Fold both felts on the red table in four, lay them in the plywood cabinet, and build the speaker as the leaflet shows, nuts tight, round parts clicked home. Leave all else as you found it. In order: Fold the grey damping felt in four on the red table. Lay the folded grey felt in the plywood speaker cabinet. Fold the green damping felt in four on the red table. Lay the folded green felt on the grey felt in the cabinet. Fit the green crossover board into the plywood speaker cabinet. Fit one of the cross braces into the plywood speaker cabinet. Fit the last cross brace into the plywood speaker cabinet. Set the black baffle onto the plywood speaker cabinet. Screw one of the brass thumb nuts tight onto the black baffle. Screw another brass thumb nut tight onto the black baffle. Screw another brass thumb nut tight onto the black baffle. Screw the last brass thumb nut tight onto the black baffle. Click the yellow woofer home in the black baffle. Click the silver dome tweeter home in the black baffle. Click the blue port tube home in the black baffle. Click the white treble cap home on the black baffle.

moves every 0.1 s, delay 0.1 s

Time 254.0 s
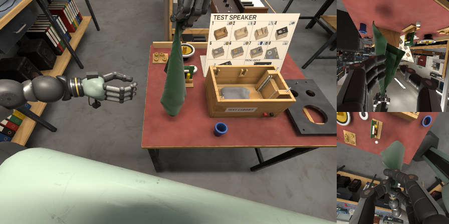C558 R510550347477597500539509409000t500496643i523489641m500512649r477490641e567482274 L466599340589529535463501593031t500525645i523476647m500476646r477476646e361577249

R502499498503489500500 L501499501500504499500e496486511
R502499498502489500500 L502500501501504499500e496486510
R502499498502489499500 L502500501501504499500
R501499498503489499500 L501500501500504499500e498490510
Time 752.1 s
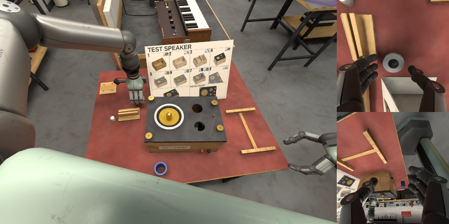C558 R608630285443582507488500401070t500455645i523544647m500543647r477543647e644554207 L461657373499600500495500600069t500544645i523457647m500458646r477458647e413546331

L499509499
L499507499
L499505499
hold
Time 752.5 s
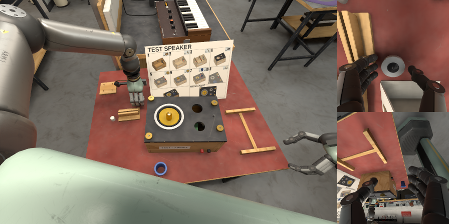C558 R608630285443582507488500401070t500455645i523544647m500543647r477543647e644554207 L461661373499600500495500600069t500544645i523457647m500458646r477458647e414549332

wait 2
Lt500496500i500504500m500504500r500503500
Lt500493500i500507500m500507500r500507500
Lt500490500i500510500m500510500r500510500
Lt500489500i500511500m500511500r500511500
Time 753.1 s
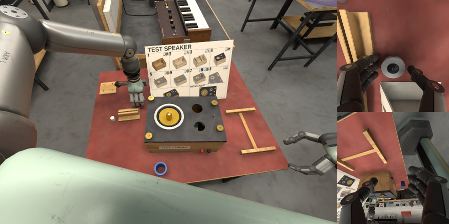C558 R608630285443582507488500401070t500455645i523544647m500543647r477543647e644554207 L461661373499600500495500600063t500542645i523460647m500461646r477460647e414549332

Lt500488500i500511500m500512500r500512500
Lt500501500i500512500m500499500r500512500
L499500499t500494498i500501499m500504499r500501499
Lt500481495i500504498m500511497r500504498
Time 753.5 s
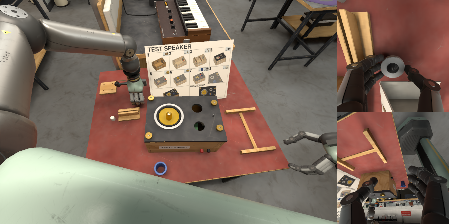C558 R608630285443582507488500401070t500455645i523544647m500543647r477543647e644554207 L461661373499600500495500600051t500535646i523473647m500466647r477474647e414549332

Lt500469490i500509497m500517496r500509497
Lt500469489i500512497m500520496r500512497
Lt500469488i500515496m500524494r500515496
Lt500469489
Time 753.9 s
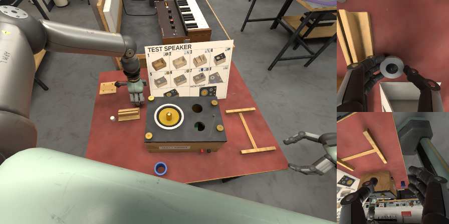C558 R608630285443582507488500401070t500455645i523544647m500543647r477543647e644554207 L461661373499600500495500600049t500532644i523474646m500465647r477474646e414549332

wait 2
L499497499
L499494499
L499491500e500494500
L499490499e501492500
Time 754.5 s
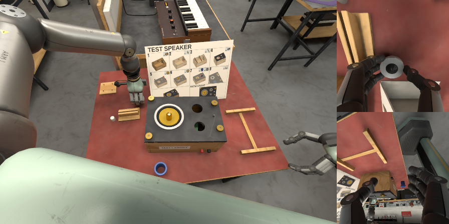C558 R608630285443582507488500401070t500455645i523544647m500543647r477543647e644554207 L461660373499600500495500600048t500531644i523474646m500465647r477474646e414549331

L500487499
L500485499
L499484500
L499484500
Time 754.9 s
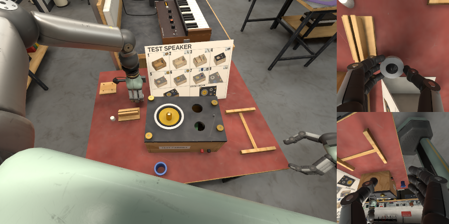C558 R608630285443582507488500401070t500455645i523544647m500543647r477543647e644554207 L461654373499600500495500600048t500531644i523474646m500465647r477474646e413545331

L499489499
hold
hold
hold
L499489499
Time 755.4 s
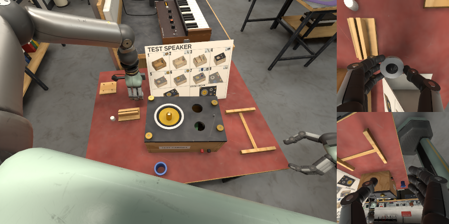C558 R608630285443582507488500401070t500455645i523544647m500543647r477543647e644554207 L461651373499600500495500600048t500531644i523474646m500465647r477474646e412543331

L500477498
L502466495
L504460493
L505460492
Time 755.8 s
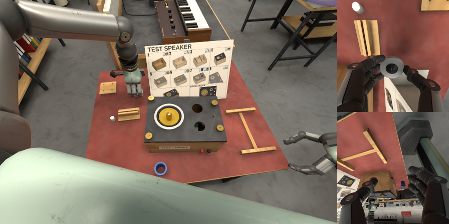C558 R608630285443582507488500401070t500455645i523544647m500543647r477543647e644554207 L461642372500600500495500600048t500531644i523474646m500465647r477474646e410538329

L507465491e501480496
L510470489
L514474487
L521477484
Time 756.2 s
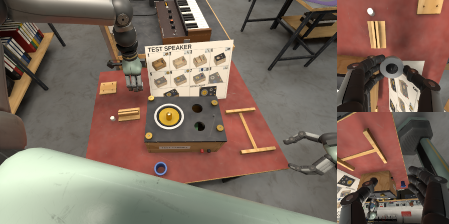C558 R608630285443582507488500401070t500455645i523544647m500543647r477543647e644554207 L465627368500600500495500600048t500531644i523474646m500465647r477474646e409530327

L527479482e516483501
L533481480e523479502
L536484479e525483503
L538488479e526491505
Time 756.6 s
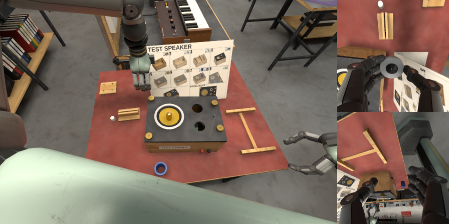C558 R608630285443582507488500401070t500455645i523544647m500543647r477543647e644554207 L476618361499600500495500600048t500531644i523474646m500465647r477474646e416523327

L537493481e527496506
L536496482500500499500e529498506
L535499483e529500506
L537500483e532500505
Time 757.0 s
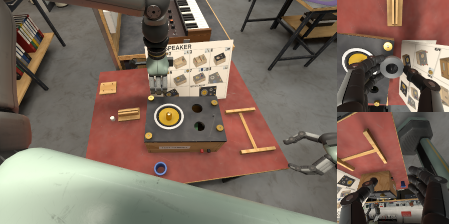C558 R607630285443582507488500401070t500455645i523544647m500543647r477543647e643554207 L493615352499600500495500600048t500531644i523474646m500465647r477474646e427520329

L538500483
L538500484
L537501485e538496499
L536502486e539493496
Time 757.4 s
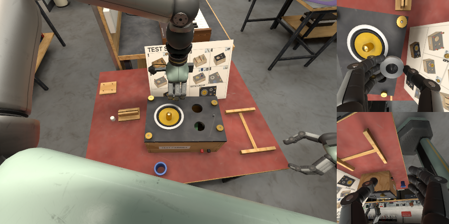C558 R607630285443582507488500401070t500455645i523544647m500543647r477543647e643554207 L510615345500600500495500600048t500531644i523474646m500465647r477474646e441520331

L534503487e537498496
L530508488e532506498
L526513489
L519515492
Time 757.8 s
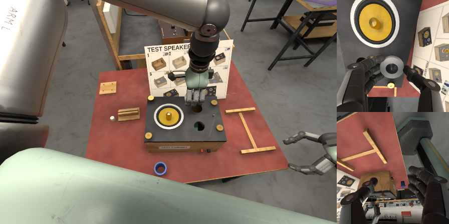C558 R607630285443582507488500401070t500455645i523544647m500543647r477543647e643554207 L525618340499600500495500600048t500531644i523474646m500465647r477474646e457519330

L513515494
L505509496
L500503498
Lt500470489i500514496m500525493r500514496
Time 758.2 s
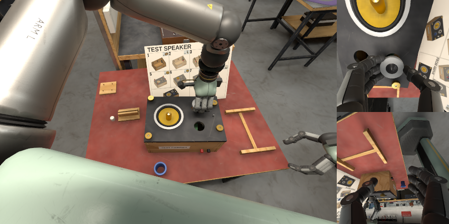C558 R607630285443582507488500401070t500455645i523544647m500543647r477543647e643554207 L532624337500600499495501600048t500531644i523474646m500465647r477474646e464524330

hold
hold
L498499500
L496499500
